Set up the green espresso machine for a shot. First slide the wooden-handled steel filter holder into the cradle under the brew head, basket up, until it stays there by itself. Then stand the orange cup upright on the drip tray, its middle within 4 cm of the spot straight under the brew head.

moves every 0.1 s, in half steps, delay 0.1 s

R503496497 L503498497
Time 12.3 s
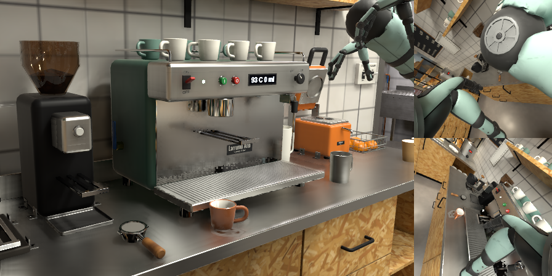C512 R600514543500600500401500513081t513490603i518589604m503590605e587480483 L586494456500600500599500487081t513510603i518411604m503411605e595457380

R501502498 L501502498
R501512498e496516502 L501512498e504510498
R501526498e494530501 L501526498e508522496
R500538497e493540502 L500538497e504534498
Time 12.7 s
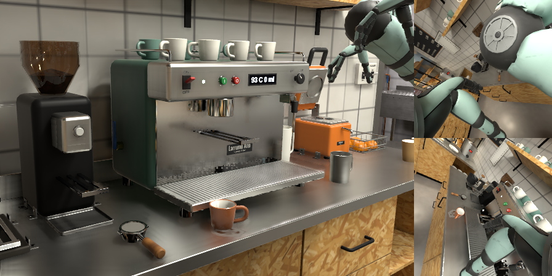C512 R599519543500600500401500513081t513490603i518589604m503590605e586484483 L586499456500600500599500487081t513510603i518411604m503411605e595459380

R498546499e490542502 L498546499e498538499
R500548500e489544504 L500548497e496538499
R501540498e491540505 L501542498e496538499
R503534497e493536502 L504536498501500498500e496538502
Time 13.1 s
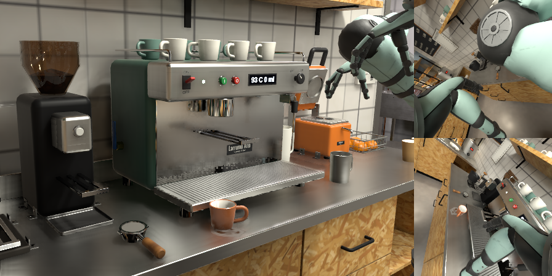C512 R599530544500600500401500513081t513490603i518589604m503590605e583493485 L585510457500600500599500487081t513510603i518411604m503411605e595468380

R504538498501500498500e493536502 L504538498e494540501
R504538498e492536504 L503536497500500500500e493540502
R503536497e491536505 L503538497e493540502
R501536498e491536505 L501538498e493538502
